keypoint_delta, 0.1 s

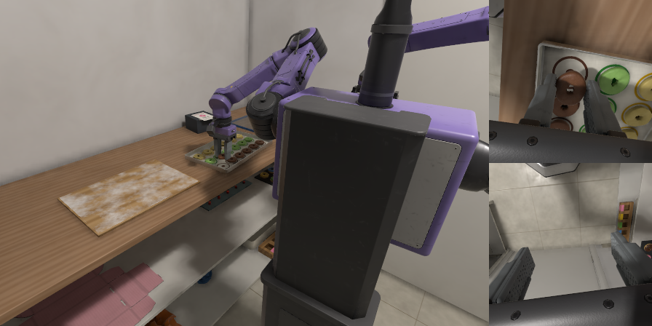R 384 267 831, 0 100 0, -82 0 57, 94. L -75 479 992, 0 100 0, -83 0 56, 36. Base. Camera 534, 1 46 89, 100 -2 0

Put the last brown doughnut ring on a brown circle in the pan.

R500500500 L500506500504499498496499503 B500500500
